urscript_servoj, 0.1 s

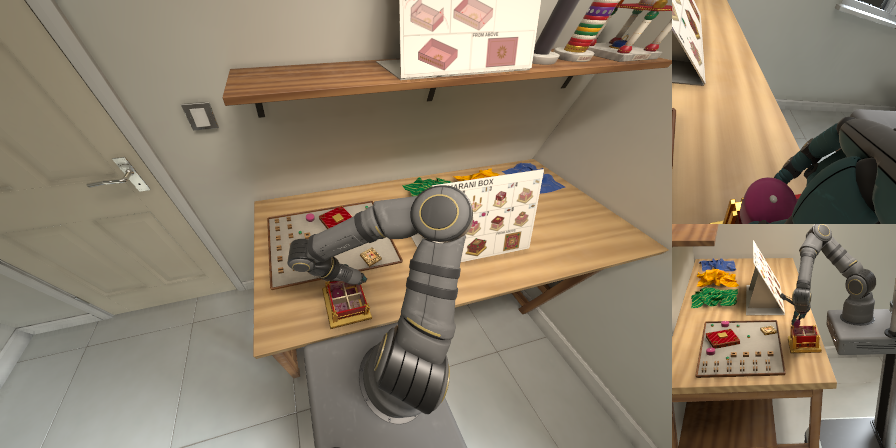R joints 38 46 75 131 118 -97 36, 324 11 105, 32 -28 -90, -65 -76 0, 20, tips 13 16 104, 13 60 105, 5 37 54. Torso joints 544. Base. Camera 16 141 715, 65 -15 -75, -23 -97 0
servoj([0.6682, 0.7974, 1.3018, 2.2786, 2.0664, -1.6917, 0.6227])
rq_move(192)
set_thumb([0.013, 0.016, 0.104])
set_index([0.013, 0.060, 0.105])
set_middle([0.005, 0.037, 0.054])
set_torso([0.544])
set_base([0.000, 0.000, 0.0000])

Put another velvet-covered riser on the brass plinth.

servoj([0.6137, 0.8246, 1.2694, 2.2714, 2.1126, -1.6820, 0.7102])
rq_move(239)
set_thumb([0.013, 0.024, 0.103])
set_index([0.014, 0.053, 0.104])
set_middle([0.005, 0.038, 0.053])
set_base([0.000, 0.000, 0.0001])
